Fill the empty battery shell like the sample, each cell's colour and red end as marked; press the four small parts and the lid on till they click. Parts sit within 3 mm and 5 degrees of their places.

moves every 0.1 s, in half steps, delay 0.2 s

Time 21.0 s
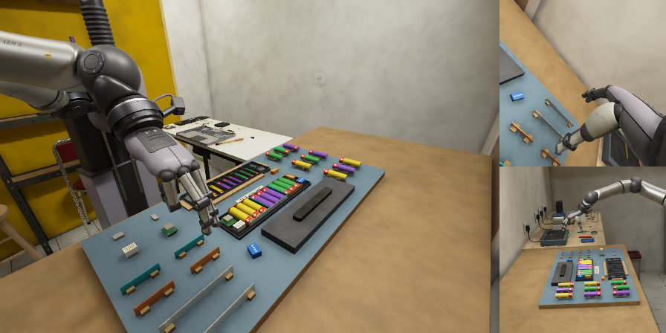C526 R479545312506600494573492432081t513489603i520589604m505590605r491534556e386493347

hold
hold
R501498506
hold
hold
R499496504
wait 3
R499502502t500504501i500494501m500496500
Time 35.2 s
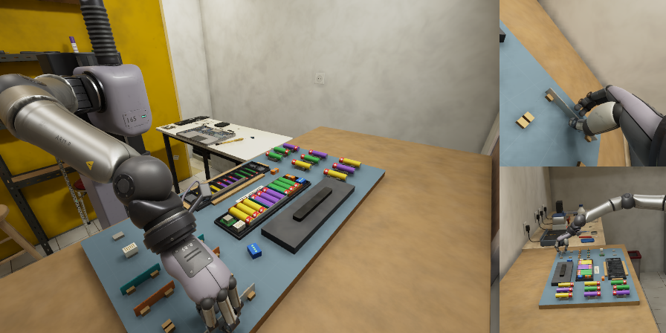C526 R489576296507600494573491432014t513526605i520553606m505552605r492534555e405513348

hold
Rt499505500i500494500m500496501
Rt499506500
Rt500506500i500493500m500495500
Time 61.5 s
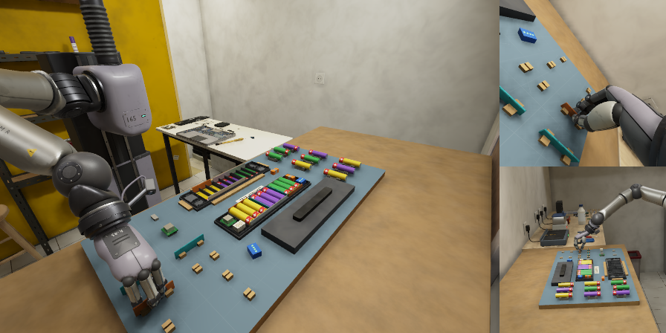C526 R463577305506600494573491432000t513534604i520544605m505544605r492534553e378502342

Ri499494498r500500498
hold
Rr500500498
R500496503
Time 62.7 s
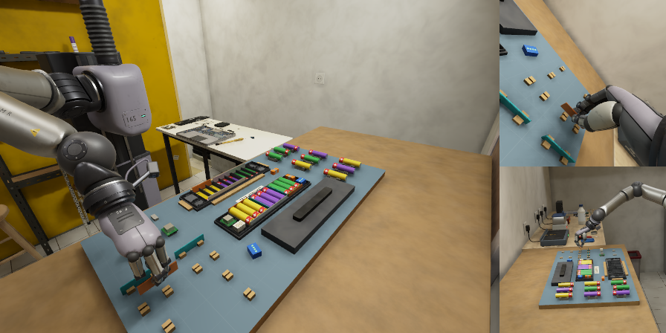C526 R464571308506600494573491432000t512534604i520544605m506544605r492535547e377499343

R565488667e574476522
R568494674e588474530
R568496674e599476539
R569498675e607480548
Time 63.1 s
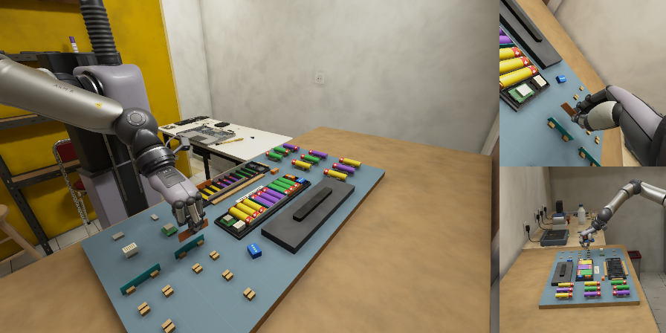C526 R475567333506600494573491432000t513534604i520544605m506544605r492536547e384495345

R566500676
R566500676
R566502676501498498500
R568504674e612504587
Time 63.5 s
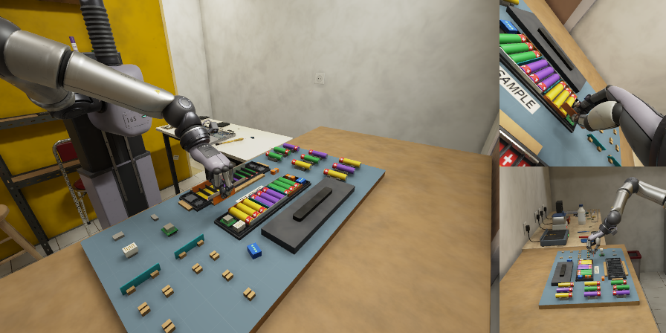C526 R486567360506600493573491432000t513534604i520544605m506544605r492536547e401491352

R563510663e604514588
R556516647e591522586
R541520613e570522572
R529522580e550522554
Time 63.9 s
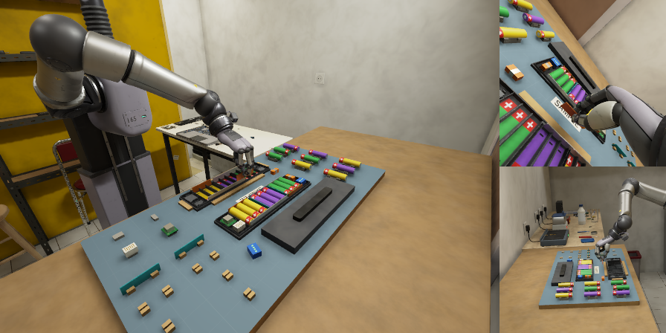C526 R495568383506600494573491432000t513534604i520544605m506544605r492536547e419491365

R516522545e530520530
R506520522
R501514508
hold
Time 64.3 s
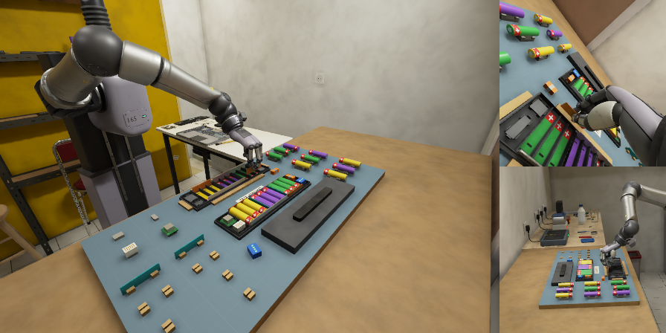C526 R501572399507600494573491432000t513534604i520544605m506544605r492536547e428494375

hold
hold
R499500502502502501500
R499502502500504503500
R499506502
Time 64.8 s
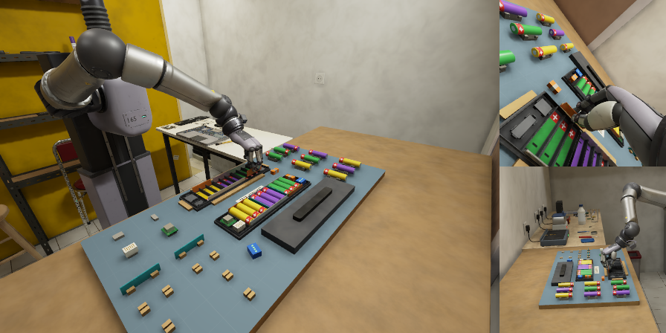C526 R502573399507600494573491432000t513534604i520544605m506544605r492536547e429496375

R499510502
R499512502
R500512500
hold
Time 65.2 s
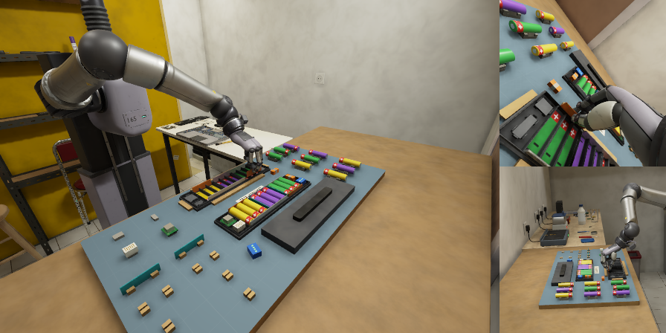C526 R501574400505600494572492431000t513534604i520544605m506544605r492536547e430496376

hold
hold
R499500502
hold
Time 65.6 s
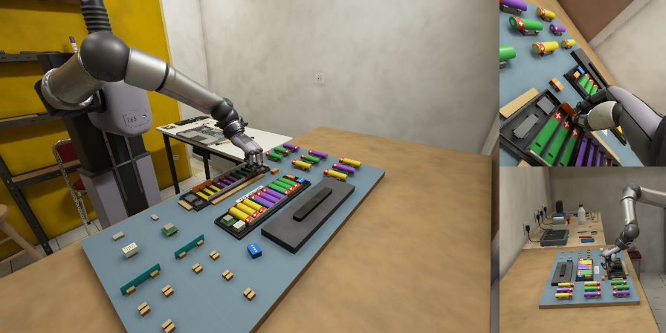C526 R501576399505600494572492431000t513534604i520544605m506545605r492536547e430497376

hold
R499502502
R499506502t501509496i499496498m499496498
Rt500503499i500499499m500499499
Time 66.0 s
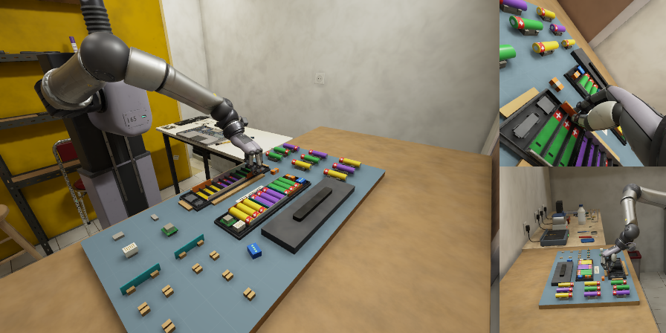C526 R501576399505600494572492431000t513534604i520544605m506544605r492536547e430497376

Rt500499500i500501500m500501500
Rt500498500i500502500m500502500
Rt500497500i500503500m500503500
Rt500496500i500504500m500504500
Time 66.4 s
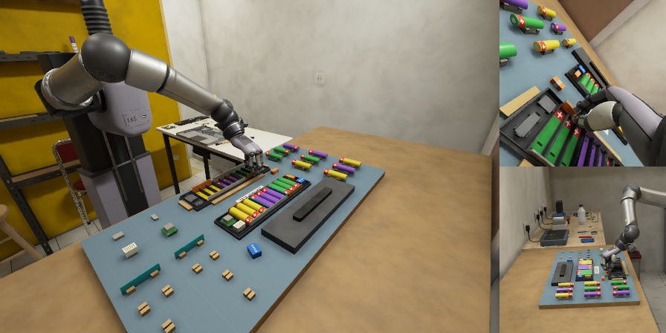C526 R501577399505600494572492431000t513533604i520545605m506546605r492536547e431498376

Rt500494500i500506500m500506500r500499504
Rr500499505
Rr500500506
Rr500499505
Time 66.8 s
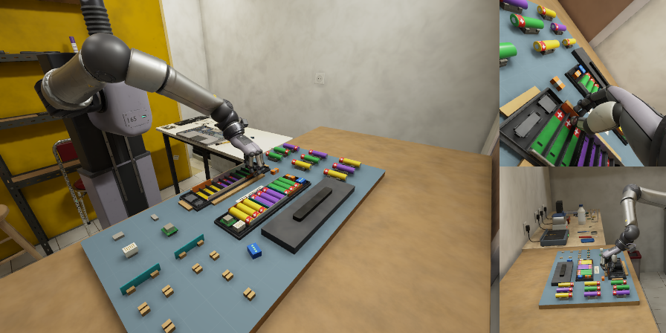C526 R501577399505600494572492431009t513529604i520550605m506550605r492535547e431498376

R499496502m499500500
R499484502r500499502
R498472499
R495460491
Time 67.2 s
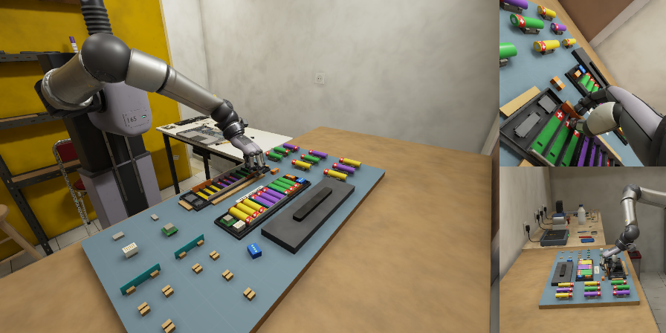C526 R501577399505600494572492431014t513526604i520553605m506553605r492534554e431498376

R488456476
R475458448e459474455
R463466421
R451476391
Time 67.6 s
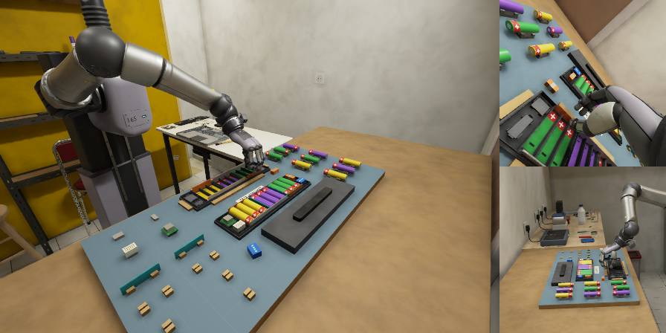C526 R501572398505600494572492431014t513526604i520553605m505553605r492534555e429494375

R441486371
R435492361e399492414
R434496357e394502418
R432498356500500500500
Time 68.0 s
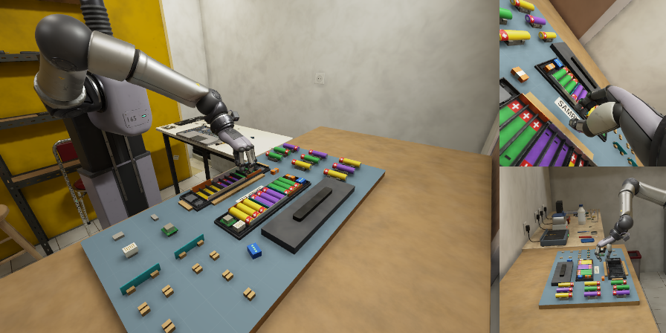C526 R494567383506600494572492431014t513526604i520553605m505553605r492534555e418490364

R432500356
R434502357500498500500
R435504359
R438508368
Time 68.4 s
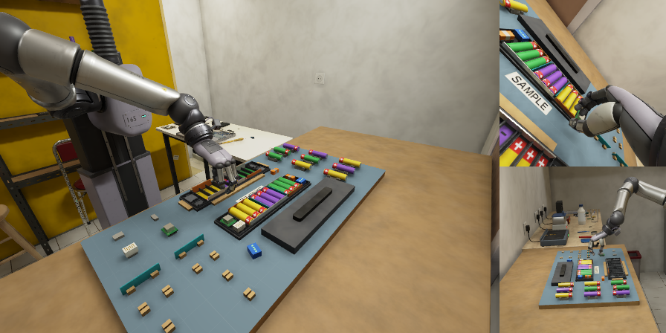C526 R485567363506600494572492431014t513526604i520553605m505553605r492534555e401491352

R445514381498500499500e421530469
R456518410
R471520437
R484514465
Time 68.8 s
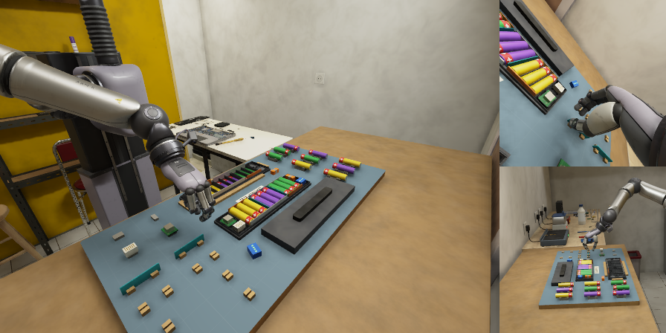C526 R475568341506600495573492432014t513526604i520553605m505553605r492534555e386494346

hold
hold
hold
hold
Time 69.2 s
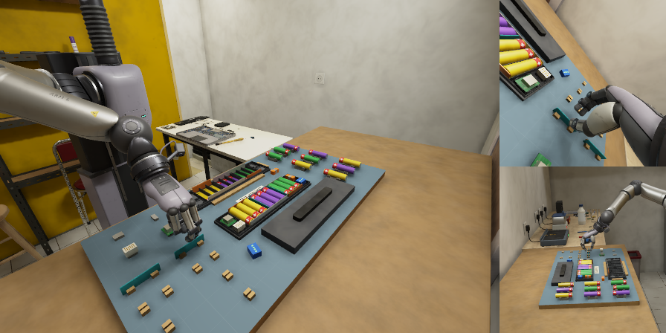C526 R470571330506600494573492432014t513526604i520553605m505553605r492534555e381497344

R499510502
R498520503
R498530503500498500500
R498532503
R499524502
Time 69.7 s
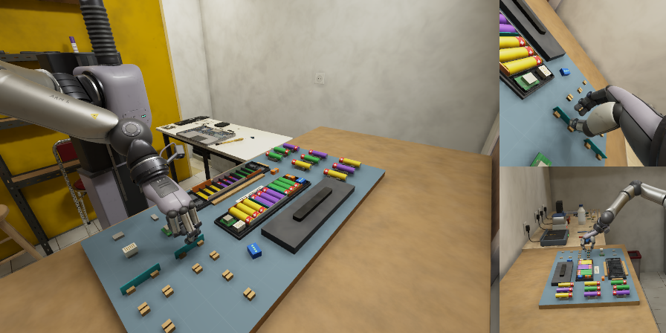C526 R470572330506600494573492432014t513526604i520553605m505553605r492534555e382497344

R500516503
R500508503
hold
hold
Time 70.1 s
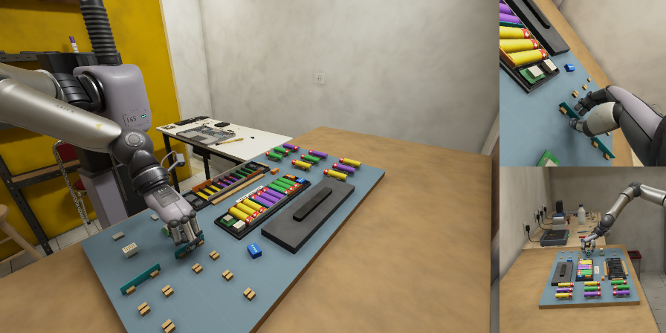C526 R469577330506600494573492432014t513526604i520553605m505553605r492534555e383499344

Rt500504500i500496500m500496500
Rm500495500
Rt500504500i500495500m500495500
Rt500504500i500495500m500495500
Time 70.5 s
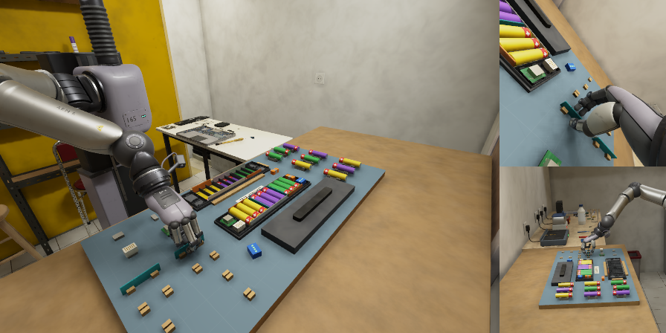C526 R469577330506600494573492432013t513527604i520552605m505552605r492534555e383499344

Rt500504500i500495500m500495500
Rt500504500i500495500m500495500
Rt500504500i500496500m500499500
Rt500503499i499498499m500498499
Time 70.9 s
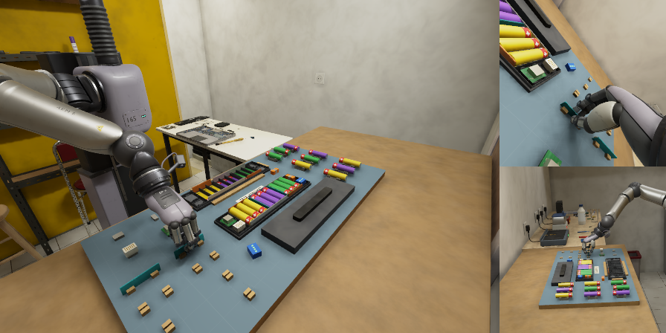C526 R469577330506600494573492432002t513531604i520547605m505546605r492534555e383499344

Rt501508497i499496498m500496497r500500499
Rt501512495i498494497m500494496r500500497
hold
Rt501512495i498493497m499493497
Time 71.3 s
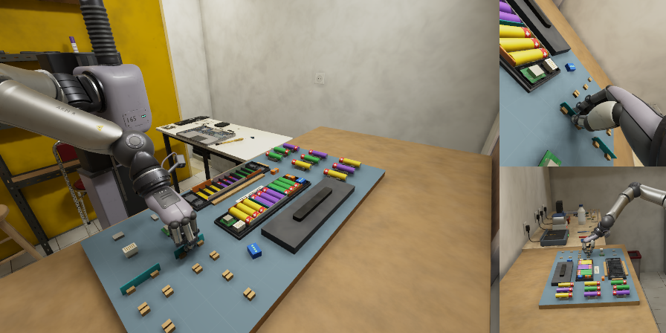C526 R469577330506600494573492432000t513533605i520545606m505545605r492534555e383499344

Rr500500498
R500496503r500500498
R499488502r500500498
R499476504
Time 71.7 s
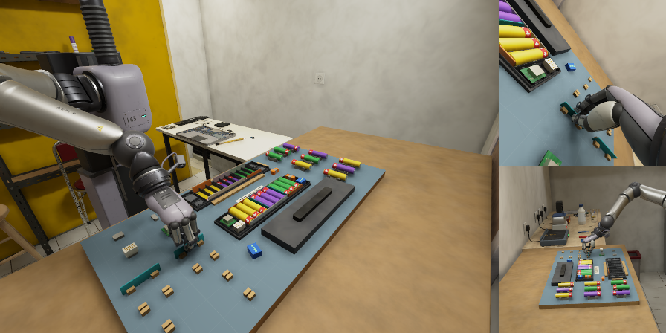C526 R469577330506600494573492432000t513534604i520544605m505544605r492534552e383499344

R500462513500492500500r500500498
R502452527500480500500
R507452553500458500500
R509458580500438500500m500494497r500501499
